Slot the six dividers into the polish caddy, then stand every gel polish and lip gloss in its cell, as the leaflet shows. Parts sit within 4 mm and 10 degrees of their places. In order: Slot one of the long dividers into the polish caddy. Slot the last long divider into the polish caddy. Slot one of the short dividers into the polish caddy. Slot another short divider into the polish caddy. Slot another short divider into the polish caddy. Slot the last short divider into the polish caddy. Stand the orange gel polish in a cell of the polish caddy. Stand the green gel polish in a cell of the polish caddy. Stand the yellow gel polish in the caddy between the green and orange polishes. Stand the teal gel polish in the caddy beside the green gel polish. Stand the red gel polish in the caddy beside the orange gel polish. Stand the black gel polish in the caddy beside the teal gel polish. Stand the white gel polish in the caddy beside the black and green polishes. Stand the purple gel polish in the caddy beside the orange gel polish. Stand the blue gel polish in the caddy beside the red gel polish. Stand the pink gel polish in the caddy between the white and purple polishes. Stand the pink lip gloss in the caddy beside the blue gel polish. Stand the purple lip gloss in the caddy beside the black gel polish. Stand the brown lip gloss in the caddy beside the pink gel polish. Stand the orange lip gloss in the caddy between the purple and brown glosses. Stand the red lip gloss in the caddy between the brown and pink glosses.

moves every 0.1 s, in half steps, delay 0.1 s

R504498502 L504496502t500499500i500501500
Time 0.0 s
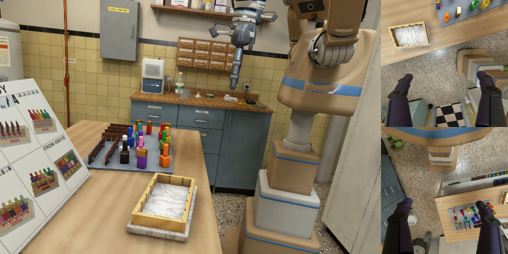C516 R562485525500600500478500402126t500426646i500574647e615419568 L532514422500600500522500598126t500575646i500426647e585433409

L504494502t500488500i500512500
L502490502i500512500
L502490502t500489500i500511500
Lt500493500i500511500
Lt500494500i500511500
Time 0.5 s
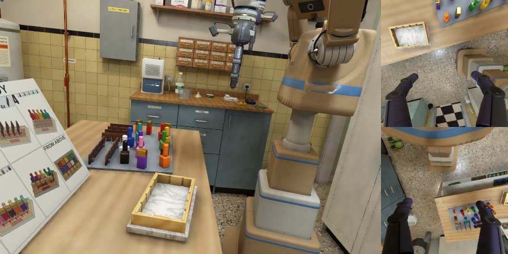C516 R562485525500600500478500402126t500426646i500574647e615419568 L532513422500600500522500598106t500562646i500439647e585432409

Lt500495500i500511500
Lt500494500i500511500
Lt500493500i500511500
L504496502t500492500i500511500
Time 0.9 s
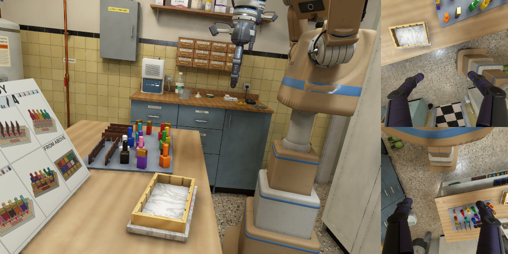C516 R562485525500600500478500402126t500426646i500574647e615419568 L532513422500600500522500598085t500554646i500452647e585432409

L506494504t500492500i500511500
Lt500492500i500512500
Lt500492500i500512500
Lt500493500i500512500
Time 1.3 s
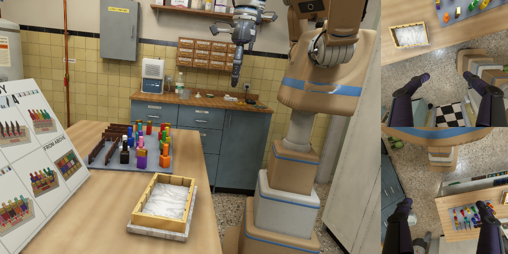C516 R562485525500600500478500402126t500426646i500574647e615419568 L532512423500600500522500598062t500544646i500466647e585432409

Lt500489500i500506500
Lt500488500i500506500
L504496502t500488500i500504500 B500500499
Lt500498499i500504499 B502502491
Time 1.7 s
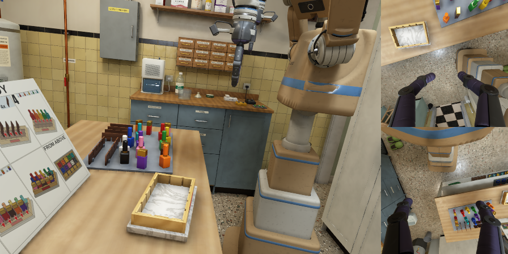C516 R562485525500600500478500402126t500426646i500574647e615419568 L532513423500600500522500598040t500531647i500475647e585432409

Lt500492498i500514496 B506505478
Lt500495500i500501500 B511508463
Lt500492499i500508498 B514510450
Lt500499501i500494502 B518513438
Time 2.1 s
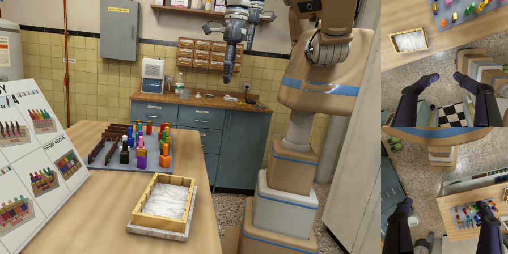C516 R560485529500600500471500404126t500426646i500574647e615419568 L522512429500600500529500596024t500524646i500482645e570432413

B520514430
B521515425
L506496502 B522516422
Li500499500 B522516424
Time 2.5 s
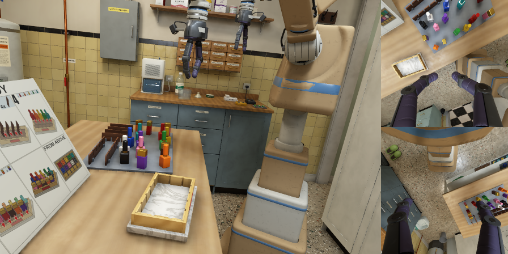C516 R553485538500600500455500411126t500426646i500574647e615419567 L499513447500600500545500589028t500523646i500478647e547432421

B521515427
B518513436
B515511446
B512508459
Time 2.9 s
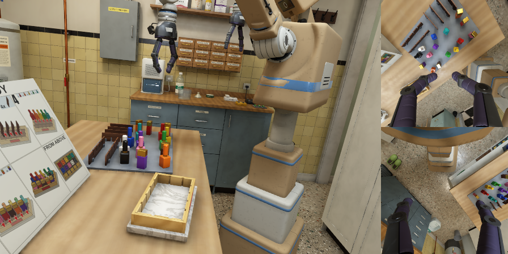C516 R548485552500600500436500423126t500426646i500574647e616419566 L474513475501600500564500577029t500523646i500478647e514432440

B507505475
B503503488
hold
hold
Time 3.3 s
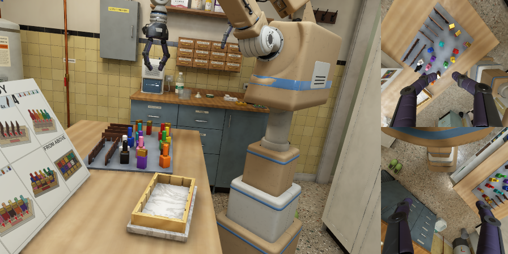C516 R548485556500600500431500427126t500426646i500574647e616419566 L469512484500600500569500573029t500523646i500478647e508432444

hold
hold
L502496500500488500500
L502496496502476502500
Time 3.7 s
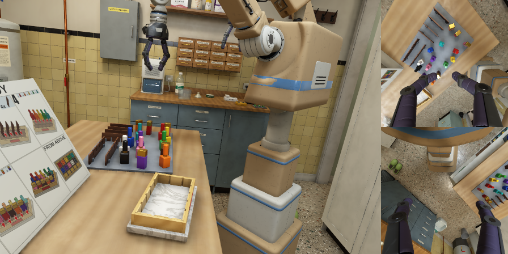C516 R548485556500600500431500427126t500426646i500574647e615419566 L469513483500600500568500573029t500523646i500478647e508432445

L504494492502460504500
L504494490502450504500e504500490
L502492490502442504500e508496494
L502492490502438504500
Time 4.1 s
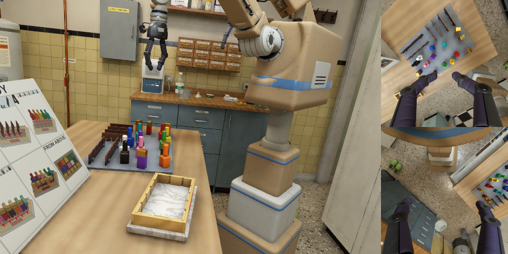C516 R548485556500600500431500427126t500426646i500574647e615419566 L469512482498600501544500590029t500523646i500478647e509432442

L502492492500436504500
L502494490500436504500e504496498
L502494490500436504500e508490502
L502492490500436506500
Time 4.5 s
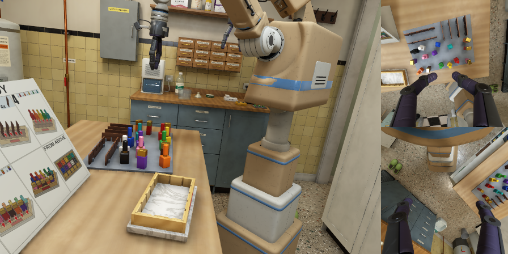C516 R548485556500600500431500427126t500426646i500574647e615419566 L469511480495600500500500600029t500523646i500478647e511432441

L502492492498436506500
L502494492498436504500
L502494490498436504500e502492514
L502492490498436504500e506486518
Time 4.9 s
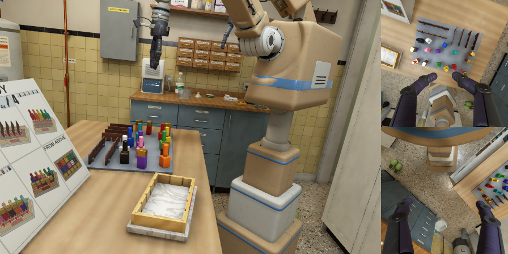C516 R548485556500600500431500427126t500426646i500574647e615419566 L468510478493600497456500590029t500523646i500478647e511431441

L502492490496436504500
L500492492496436504500
L500494492496436504500
L500494492496436502500
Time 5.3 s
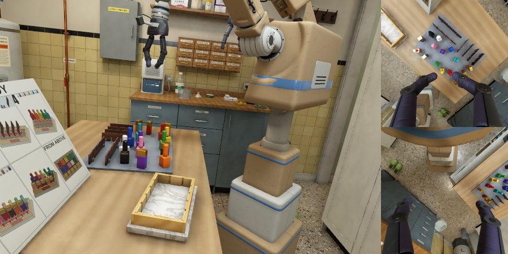C516 R548485556500600500431500427126t500426646i500574647e615419566 L468509476493599491421500561029t500523646i500478647e511429445

L502492490496436502500e496494524
L502492490496438502500e500490528
L500492492496436502500
L500494492496436502500
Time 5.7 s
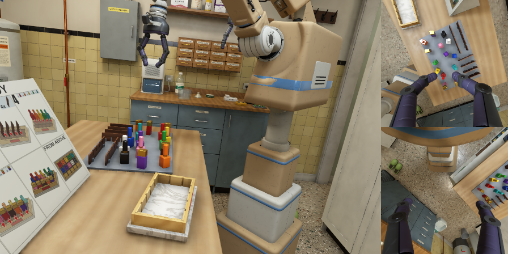C516 R548485556500600500431500427126t500426646i500574647e615419566 L467509474497599486402500520029t500523646i500478647e511428450

L500494490496436500500e490498528
L500494488494436500500e492496534
L500492490496436500500e488500530
L500492490496436498500e488502530
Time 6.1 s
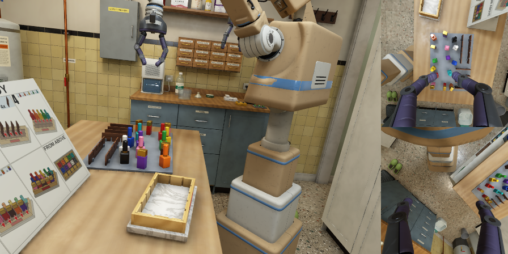C516 R548485556500600500431500427126t500426646i500574647e615419566 L467508471504598483403500475029t500523646i500478647e509427455

L500492490496436498500e488502530
L498494490496436498500e486506528
L500494490496436498500e484510522
L500494488496438498500e484512520
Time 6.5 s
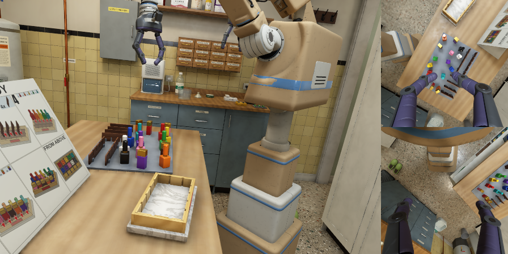C516 R548485556500600500431500427126t500426646i500574647e615419566 L466507469514598484425500434029t500523646i500478647e507428459

L500494488498438496500e482514518
L500494488498436496500e482514516
L500494488498436496500e484512512
L502494488498438496500e486512510
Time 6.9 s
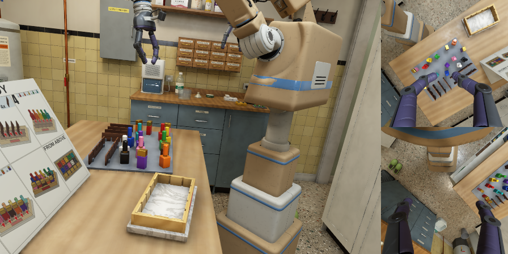C516 R548485556500600500431500427126t500426646i500574647e615419566 L465506467522597491461500408029t500523646i500478647e505430461

L500492488500438496500e490510506
L500494486500436496500e494506500
L502494486500436496500e498502492
L502494486500436496500e502502482
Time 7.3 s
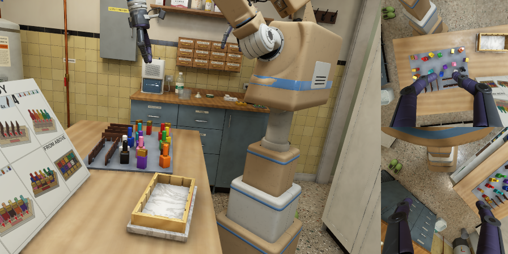C516 R548485556500600500431500427126t500426646i500574647e615419566 L465506465527596502506500400029t500523646i500478647e504431461

L502492488500436496500e504502472
L504494488502438496500e503504462
L504494488502438498500e507506454
L504494486502436498500e511508448
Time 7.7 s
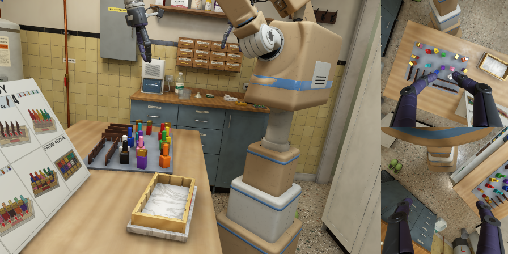C516 R548485556500600500431500427126t500426646i500574647e615419566 L464505463527595515549500413029t500523646i500478647e506431452

L504492486504436498500e511508442
L504492488504436496500e517510438
L504494488504436498500e521510436
L504494488502436498500e527516434
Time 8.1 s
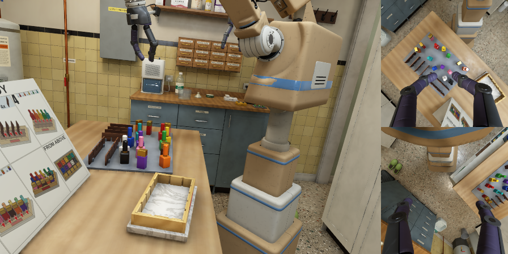C516 R548485556500600500431500427126t500426646i500574647e615419566 L464504460519594528583500444029t500523646i500478647e511433439

L504494488504438498500e531518436
L504492490504440500500e533518440
L504494492504446500500e533518448
L506494494502456500500
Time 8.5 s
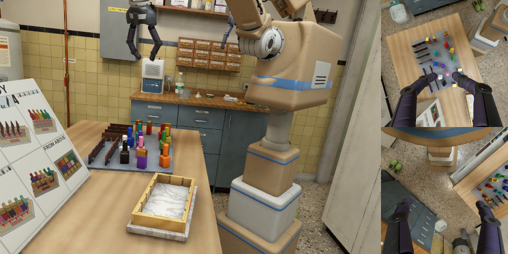C516 R548485556500600500431500427126t500426646i500574647e615419566 L464503458506593536599500484029t500523646i500478647e519436426

L504494494502466500500
L504494496502476500500
hold
L504498500500496500500
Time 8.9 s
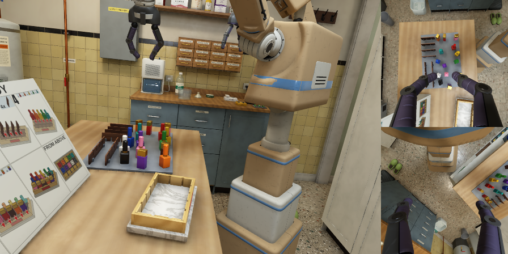C516 R548485556500600500431500427126t500426646i500574647e615419566 L463503457498593538600500506029t500523646i500478647e522439421

Le500494504
hold
hold
hold
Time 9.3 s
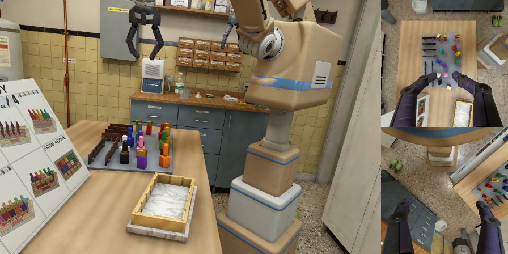C516 R548485556500600500431500427126t500426646i500574647e615419566 L463503457498593538600500507029t500523646i500478647e522439421

R504504500e494512500 L504504500e494514500
R504516500e494524502 L504516500e490530498
R504532500e492538502 L504530500e488548498
R504544500e490546502 L504542500e488558496
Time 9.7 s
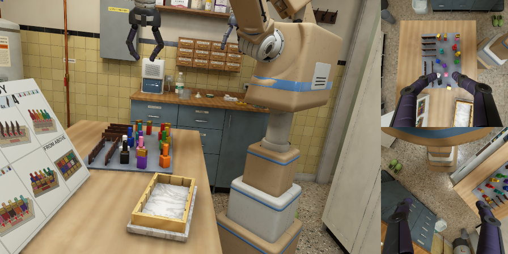C516 R548487556500600500431500427126t500426646i500574647e615421566 L463505457498593538600500507029t500523646i500478647e521441421

R504554500e488550502 L504552502e486564494
R504550500e490550502 L504548502e488558496
R504544500e490550498 L504542500e490552500
R504540500e490548498 L504540500e492552500
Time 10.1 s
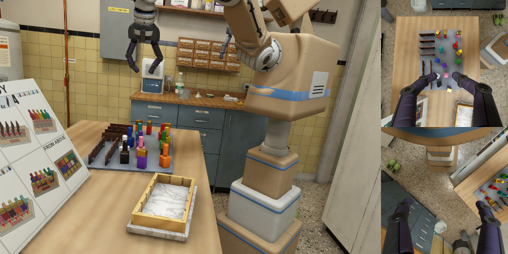C516 R548497556500600500431500427126t500426646i500574647e614430568 L463515457498593538600500507029t500523646i500478647e520454419

R506540500e490548498 L506540500e492550502
R504544500e490550498 L504544502e492552502
R504542500e490550498 L504540500e492550502
R504540500e490550496 L504540500e492550502
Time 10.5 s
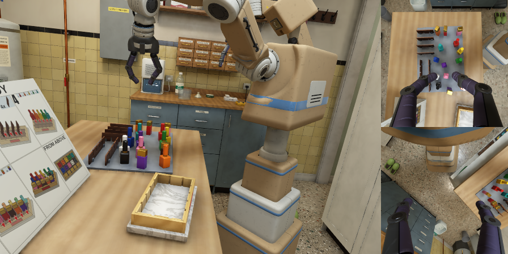C516 R548507556500600500431500427126t500426646i500574647e613442568 L463525457498593538600500507029t500523646i500478647e519467419

R504538500e490550496 L504538500e494546504
R504542500e488552498 L504542502e494546504
R504546500e486552498 L504542500e496546504
R504538500e488552494 L504538500e496542506
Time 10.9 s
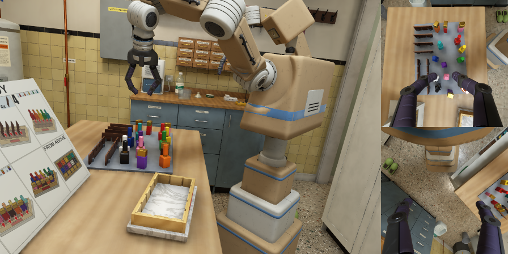C516 R548516556500600500431500427126t500426646i500574647e611452569 L463534457498593538600500507029t500523646i500478647e518477419

R504524498e492546488 L504524500e498530510
Re492528488
hold
hold
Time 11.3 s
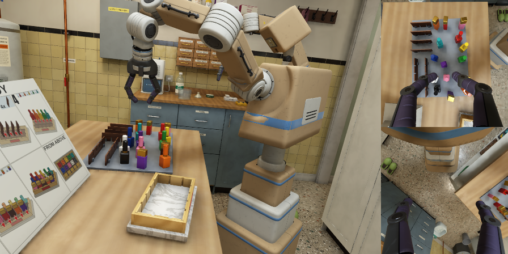C516 R548521556500600500431500427126t500426646i500574647e611457568 L463539457498593538600500507029t500523646i500478647e519480420

R504502500
hold
L502498500t500495500i500505500
L490500498498500500500t500494500
